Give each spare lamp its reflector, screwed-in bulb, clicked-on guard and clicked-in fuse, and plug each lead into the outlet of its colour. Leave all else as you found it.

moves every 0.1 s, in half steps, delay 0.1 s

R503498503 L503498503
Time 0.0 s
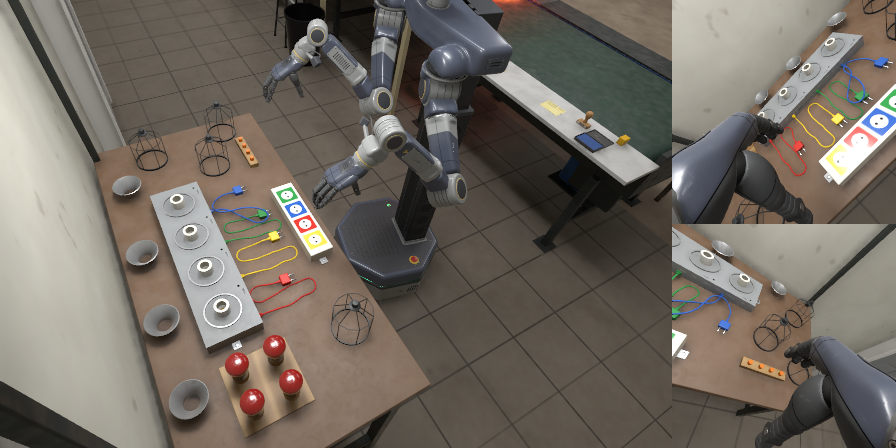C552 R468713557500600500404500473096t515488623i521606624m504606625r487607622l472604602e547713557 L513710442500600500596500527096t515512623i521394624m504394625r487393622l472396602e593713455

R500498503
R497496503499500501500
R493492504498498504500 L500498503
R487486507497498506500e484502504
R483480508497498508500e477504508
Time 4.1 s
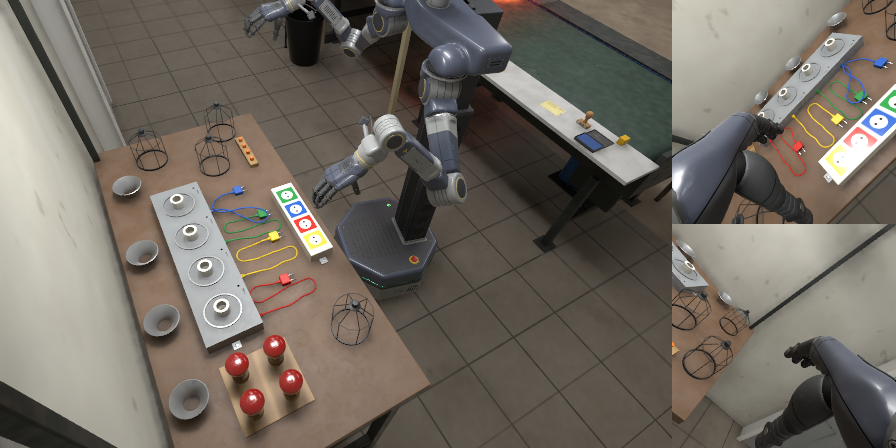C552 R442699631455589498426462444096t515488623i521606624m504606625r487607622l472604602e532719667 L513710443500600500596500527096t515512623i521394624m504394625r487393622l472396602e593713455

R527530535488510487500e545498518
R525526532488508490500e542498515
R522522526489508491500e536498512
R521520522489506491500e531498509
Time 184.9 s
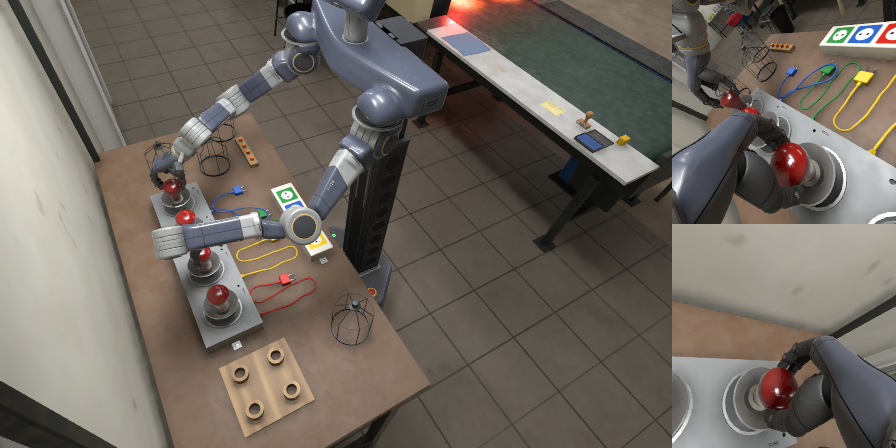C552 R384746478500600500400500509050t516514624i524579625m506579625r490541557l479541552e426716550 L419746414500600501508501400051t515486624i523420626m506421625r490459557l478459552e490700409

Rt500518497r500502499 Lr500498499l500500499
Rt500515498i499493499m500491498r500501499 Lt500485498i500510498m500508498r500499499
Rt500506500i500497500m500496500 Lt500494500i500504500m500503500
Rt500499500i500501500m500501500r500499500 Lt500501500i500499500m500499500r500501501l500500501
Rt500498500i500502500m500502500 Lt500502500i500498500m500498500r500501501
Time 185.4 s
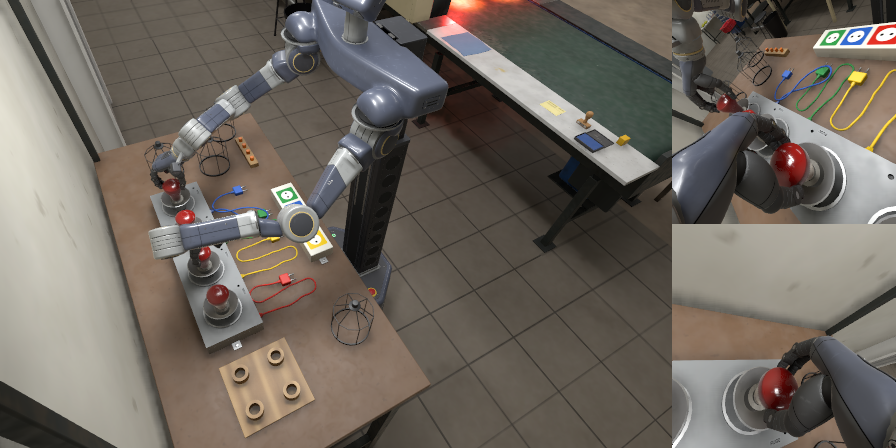C552 R384745478500600500401500511052t516513625i524580625m506580626r490543556l478542551e426716550 L419746414500600500506500400052t515487624i524420626m506421626r490458556l478458551e489700409

Rt500497500i500503500m500503500 Lt500503500i500497500m500497500
Rt500497500i500504500m500504500 Lt500504500i500496500m500497500
Rt500497500 Li500497500m500497500
Rr500499502l500498502 Li500499500r500501502l501501502
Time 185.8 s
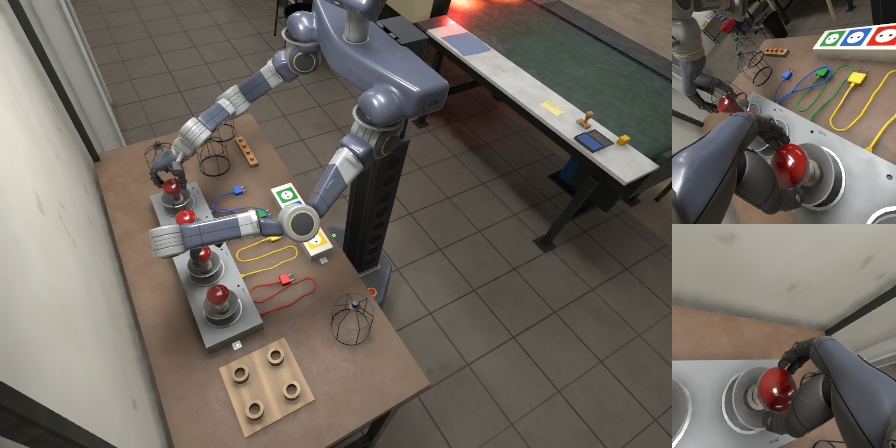C552 R384745478500600500401500511059t516510625i524584625m506584626r490542556l478542551e426716550 L420745414500600500506500400060t515491624i524415626m506417626r490458557l478458552e489699409

R501500501500498500500t499499500r500499506l501498503 L501500501500498500500
R501500501500466500500t499500500r500499505l500498506 L503500500500466500500t500499500r500501505l501503504e531522487
R501500501500426500500 L504500502499426501500
R504498502500406500500r500500502l500500504 L506500503499406501500l501502503
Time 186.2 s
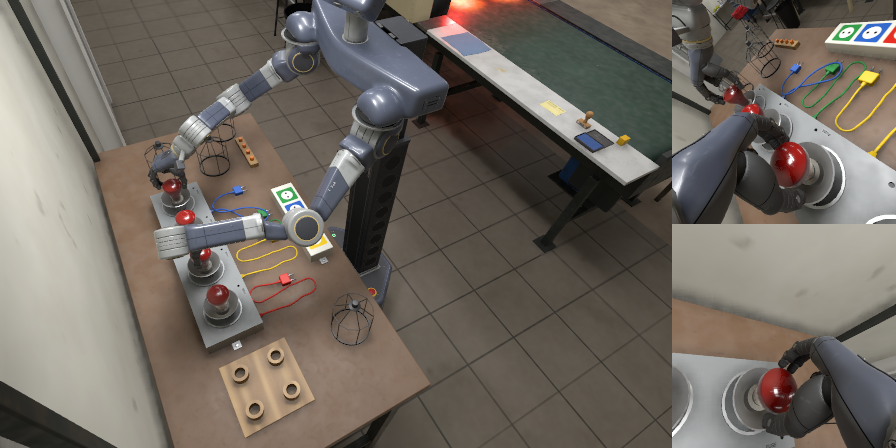C552 R384745478500600500400500493061t515508625i524585625m506585626r490541561l478539556e426716552 L419746414501600500524499403061t515492624i524415626m506416626r490460561l478461555e492701408

R504498502500402500500r500500502e505492572 L503498503501402501500r500500502l501500502
R503498503500400500500r500500502 L501498501501400501500r500500502
R500498503497400500500r500500502l501500501 L500498503500402500500r500500502l500500501
R500500500497402500500r500500502 L500498503500404500500r500500502l500500502
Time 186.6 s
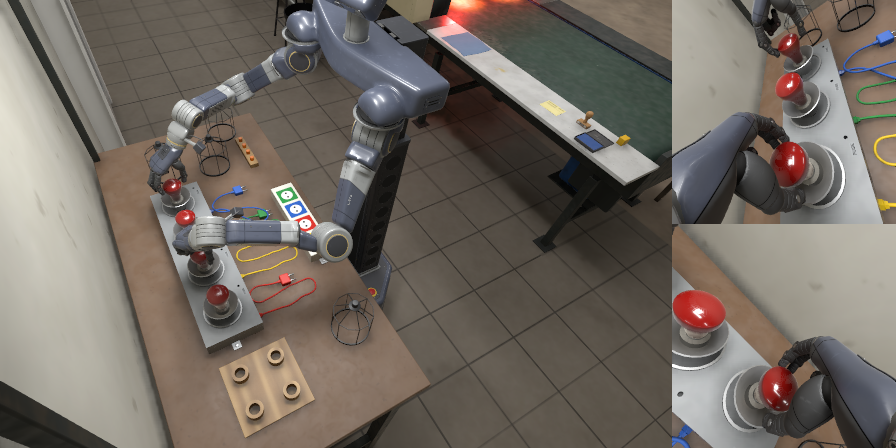C552 R385745478500600501432501427061t515508625i524585625m506585626r490541564l478539559e427715567 L420746414500600499584500445061t515491624i524415626m506416626r490460564l479461558e510717408

R500498500499404499500r500500502 L500498503500404500500r500500502e526536528
R501498501499404499500 L501498501500404500500
R501498501497402500500 L503498500500402500500
R501498501497402500500 L503500500500402500500
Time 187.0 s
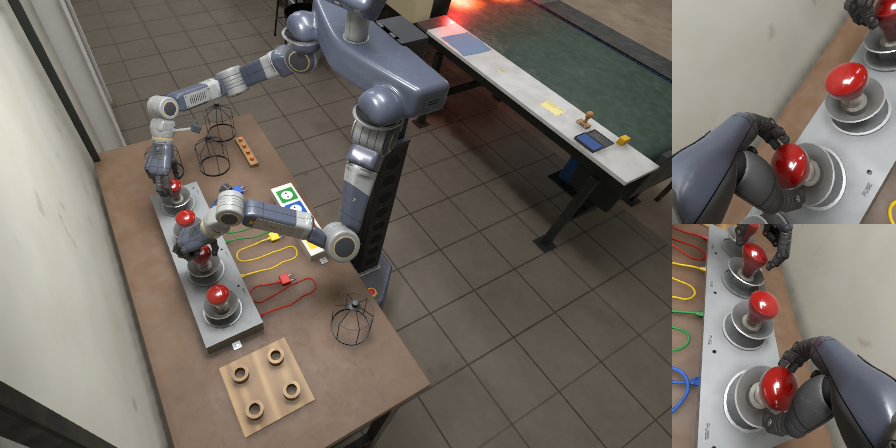C552 R384745478500600501498501400061t515508625i524585625m506585626r490540566l479539559e423709569 L420745414500600500599500515061t515491624i524415626m506416626r490460566l479462559e516726415

R501496499500400500500 L501500501500400500500
R501498499500400500500 L501500501500400500500e443490521
R503498500499402501500 L501498499499402499500
R503498500499432501500 L501498499499430499500
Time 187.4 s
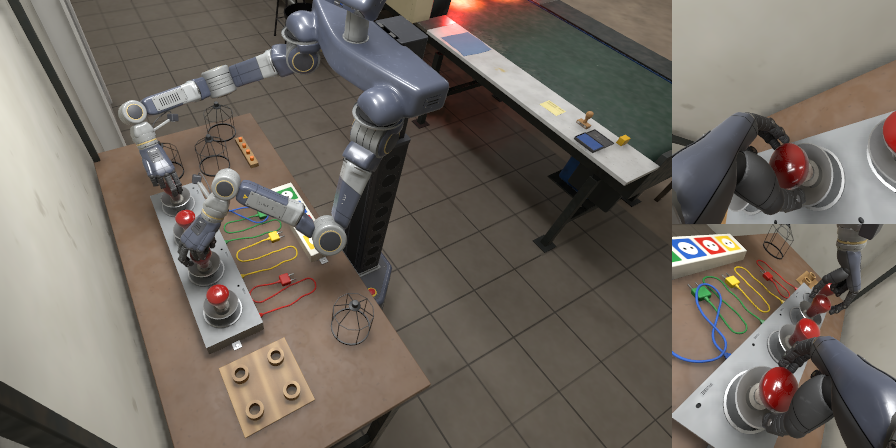C552 R384745478500600500567500426061t515508625i524585625m506585626r490540566l479539559e416699553 L419745414499600501562500579061t515491624i524415626m506416626r490460566l479462559e509728421

R503496500500472500500 L501498501499470499500
L504498502
hold
R503500503500500500500
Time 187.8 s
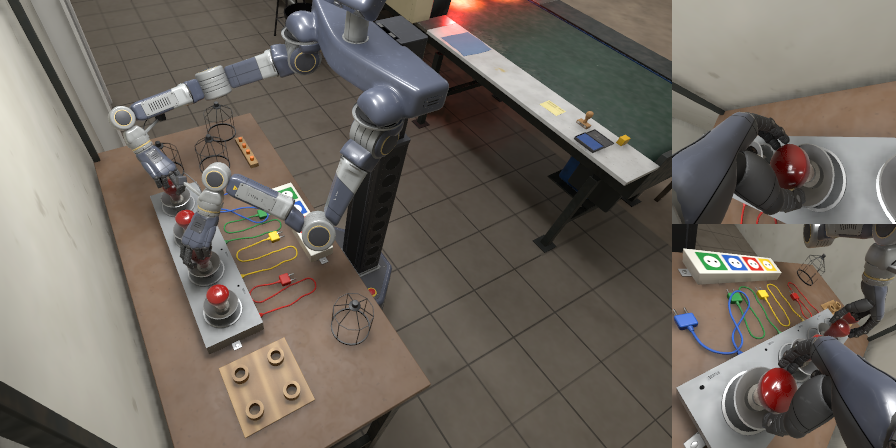C552 R384745478500600500582500442061t515508625i524585625m506585626r490540566l479539559e414694543 L420745414500600500543500590061t515491624i524415626m506416626r490460566l479462559e502726424

hold
Rt500504500i500495500m500495500 Lt500495500i500504500m501505500
R501500501 L503502500
R501502501t500504500i500495500m500494500 L503502500t500495500i500504500m500505500
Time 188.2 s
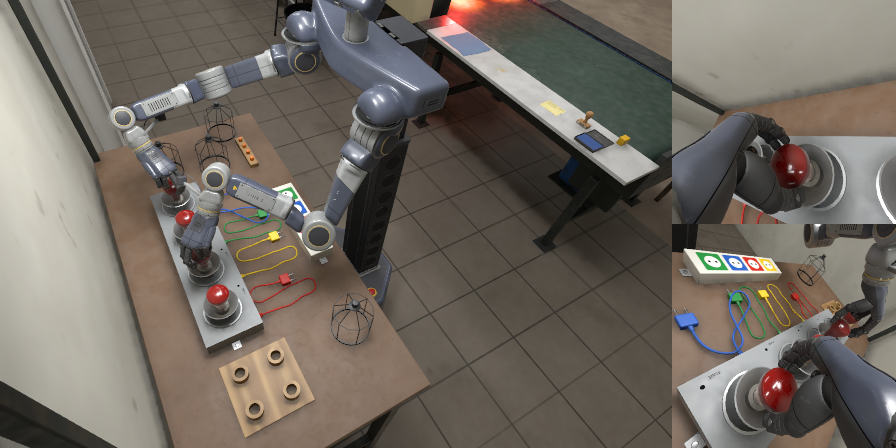C552 R384745478500600500582500443057t515510625i524582625m506582626r490540566l479539559e414694543 L419745414500600500543500590056t515489624i524417626m506418626r490460566l479462559e502725423

Rt500504500i499500500m500499499 Lt500501500i500505500m500501500
R503500503501514501500t500499500 L501500501500512500500i500505500
R503500503501550501500t500505500i500497500m500496499e505526561 L501500501500550500500t500496500i500501500m500503499
R501500501500584500500t501511499i500493500m500492499r500500497l500500498 L503500503501584499500t500487499i499503499m500506498r500500498l500499498
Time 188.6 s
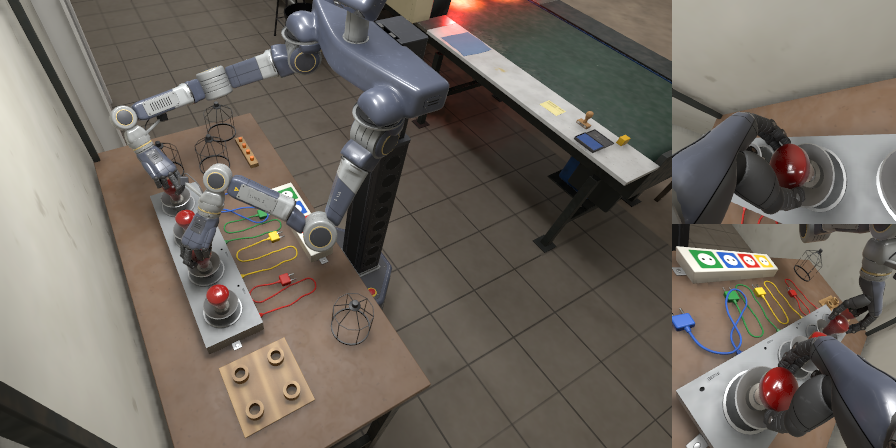C552 R384745478500600500579500439055t515512625i523582625m506582625r490540566l479539559e415695544 L419746414500600500546500589054t515490624i524421626m506420626r490460566l479462559e503726423

R503498503500598500500t501517497i499490499m500490498 L504498502500598500500t501482498i499507499m500508498r500500497l501500497e557508470
R503498503499600501500r500500497l501500497 L504496502501598501500t500483498i499509499m500508499r500500497l501499497
R503498503499598501500t502517498i499489499m500489498r500500497e532538569 L503496500501596501500t500483498i499511499m500511498r500500497l501499497
R501498501499596501500r500500497l501500498 L501496501501596501500r500500497
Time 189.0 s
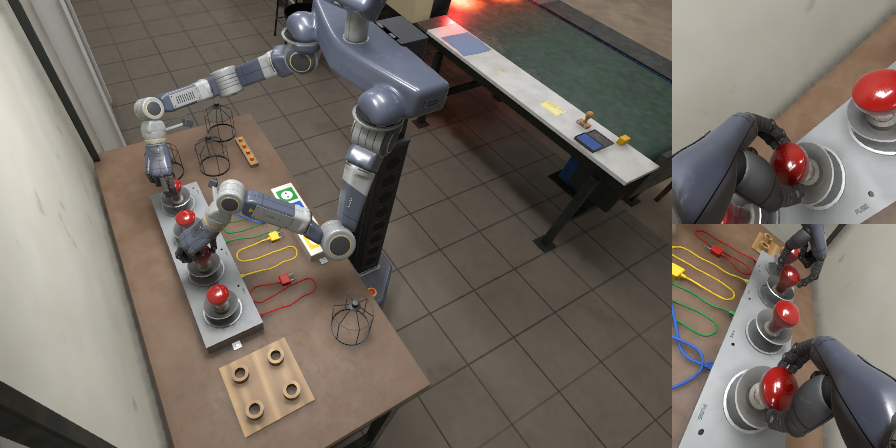C552 R384746478500600501514501401051t514514624i524580625m506580625r490540562l479539557e420706563 L420746414501600500595499531050t516485625i523420625m506421625r490460563l479461556e514728418

R501496501500592500500r500500497l500500498 L501496501501594501500r500500497l500500498
R503496503500590500500r500500497l500500498 L503496500501592501500r500500497l500500498
R503498503499592501500 L503496500500592500500
R501498501499594501500r500501498l500501498 L503496500500594500500m500510498r500499498l500499498
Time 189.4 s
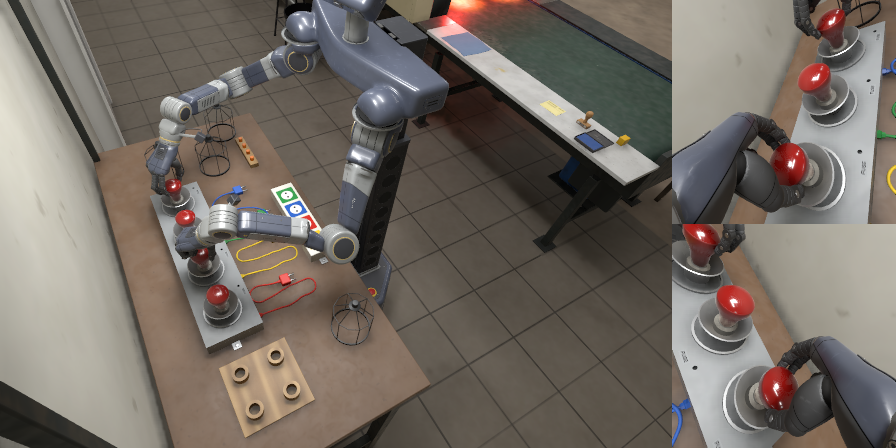C552 R384746478500600500447501415051t515514625i524580626m507580625r490540559l479540554e425711571 L419746414500600500592500462050t516486625i523421626m506421625r490460559l479460553e515722411

R503496500500596500500e499514452 L503496500501596501500
R501496501500600500500 L503496500500598500500
R501496501501602501500t504517498r499501499l500501498e489500422 L503496500500600500500t499483497i500510499r499499499l500499499
R500496503501598501500t507517498 L503496500501596499500
